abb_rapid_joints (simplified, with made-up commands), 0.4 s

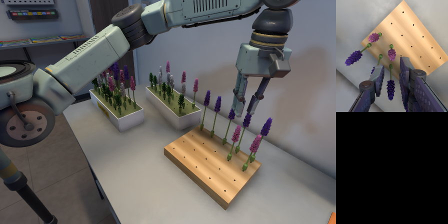R joints -13 114 79 82 67 103 55, 675 -284 235, 0 1 -100, -78 63 0, 23. Torso joints 613. Base. Camera 297 -447 461, 51 64 -56, 79 -61 2
MoveAbsJ [-13.2,114.3,78.9,82.5,66.8,103.5,54.8], v10, fine, tool0;
g_MoveTo 23.4;
Set_torso [612.6];
Set_base [0.0,0.0,0.0];

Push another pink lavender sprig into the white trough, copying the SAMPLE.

MoveAbsJ [-13.0,114.2,78.9,82.6,66.8,103.1,54.4], v10, fine, tool0;
